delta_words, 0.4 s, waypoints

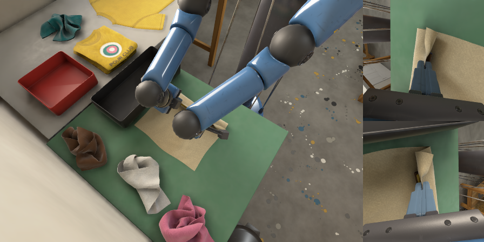R -9 662 439, 34 82 45, 51 -57 65, 2. L 100 662 353, 37 79 48, -49 61 -62, 2. Base. Camera 1503, 1 88 47, 100 -1 0

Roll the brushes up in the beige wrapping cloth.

R left 4 near 6 tipnear 1 tipleft 1 open 1 L left 5 down 1 near 6 tipnear 2 tipleft 2 open 1 B500500500
